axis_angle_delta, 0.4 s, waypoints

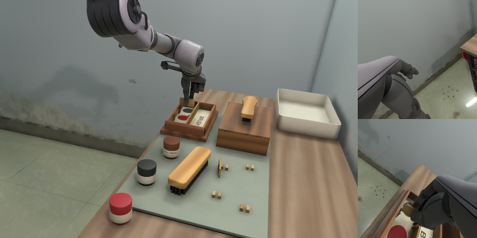R 452 -346 84, 5 3 -100, 99 11 6, 0, tips 14 40 124, 21 54 125, 5 54 125, -12 42 56, -28 40 51. L 623 -12 218, 0 0 -100, -100 0 0, 96, tips 15 12 123, 26 -105 124, 5 -106 125, -16 -106 122, -40 -102 103. Base. Camera -520 -649 479, 86 29 -42, 35 -93 7

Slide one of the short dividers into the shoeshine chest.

right position: 0.0 0.0 -2.3; gripper: 0.0; thumb: 0.2 2.0 -0.8; index: -0.1 -1.1 -0.5; middle: 0.0 -0.8 -0.5; ring: 0.0 0.0 0.1; little: 0.0 0.0 0.1
left position: 0.0 0.0 0.0
base: 0.0 0.0 0.0
